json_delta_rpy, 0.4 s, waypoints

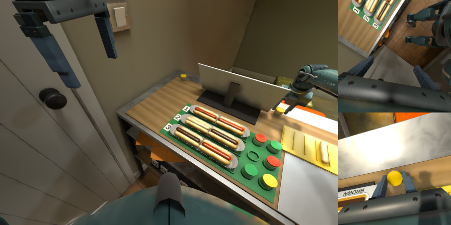R 583 -543 43, 13 -10 -99, -61 -80 0, 39. L 351 139 374, 0 -1 -100, -98 22 0, 110. Base. Head 0 44. Camera 112 0 479, 72 0 -70, 0 -100 0

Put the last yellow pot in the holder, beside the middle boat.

{"right": {"position": {"x": -5.3, "y": 5.5, "z": 144.9}, "rotation": {"roll": 0.0, "pitch": -0.1, "yaw": 2.0}, "grip": 0.34}, "left": {"position": {"x": -0.2, "y": 0.1, "z": 0.1}}, "base": {"forward": -0.2, "left": -0.1, "turn_left": 0.0}, "head": {"pan": -0.1, "tilt": 0.0}}
